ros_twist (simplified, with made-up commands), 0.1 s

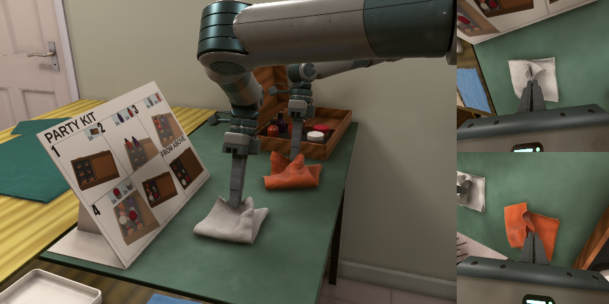R 507 -259 52, -4 39 -92, 8 -92 -39, 3. L 576 46 52, -2 39 -92, 2 -92 -39, 3. Base. Camera 241 854 558, 37 -84 -39, -92 -39 -3

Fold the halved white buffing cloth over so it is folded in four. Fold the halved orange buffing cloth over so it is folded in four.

right_twist: {linear: {x: 0.003, y: -0.054, z: -0.072}, angular: {x: 0.10, y: -0.02, z: 0.02}}
right_gripper: {position: 0.000}
left_twist: {linear: {x: -0.009, y: -0.047, z: -0.073}, angular: {x: 0.00, y: 0.00, z: 0.00}}
left_gripper: {position: 0.000}
cmd_vel: {linear: {x: 0.000, y: 0.000}, angular: {z: 0.00}}
